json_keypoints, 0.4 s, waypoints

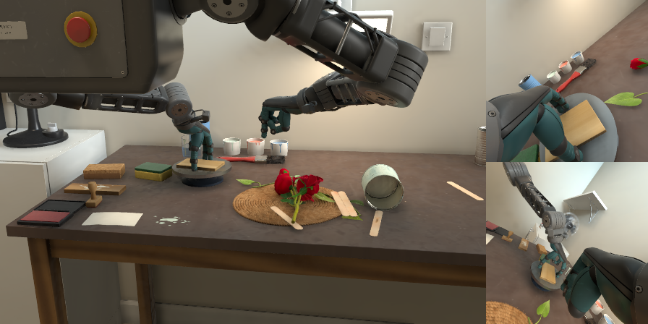R 568 -227 159, 20 40 -89, 39 80 45, 0, tips 21 44 80, 18 47 124, 6 43 75, -10 40 66. L 634 -32 58, 1 -1 -100, -99 15 -1, 81, tips 14 1 124, 24 -94 126, 6 -94 125, -10 -40 65. Base. Camera -791 -404 502, 94 17 -29, 17 -99 -2
{"right": {"points": [543.8, -275.1, 266.0, 564.1, -234.7, 154.4, 571.9, -218.7, 163.4], "thumb": [21.3, 43.8, 80.3], "index": [17.6, 47.4, 124.4], "middle": [5.9, 43.2, 74.8], "ring": [-9.7, 40.1, 65.8]}, "left": {"points": [632.3, -31.8, 178.3, 584.1, -24.9, 57.6, 683.7, -40.1, 59.0], "thumb": [14.4, 1.4, 124.2], "index": [24.1, -94.5, 125.6], "middle": [6.5, -94.4, 125.0], "ring": [-10.2, -40.1, 65.2]}, "base": [0.0, 0.0, 0.000]}

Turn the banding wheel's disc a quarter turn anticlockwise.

{"right": {"points": [543.9, -272.0, 265.1, 564.2, -231.6, 153.5, 572.1, -215.6, 162.5], "thumb": [21.3, 43.9, 80.0], "index": [16.9, 48.2, 124.3], "middle": [5.9, 43.2, 74.7], "ring": [-9.7, 40.1, 65.7]}, "left": {"points": [632.3, -32.6, 184.1, 582.7, -25.5, 63.4, 685.0, -41.1, 64.8], "thumb": [15.4, 2.4, 124.2], "index": [24.1, -96.5, 125.6], "middle": [6.5, -96.4, 124.9], "ring": [-10.2, -40.1, 65.3]}, "base": [0.0, 0.1, 0.000]}
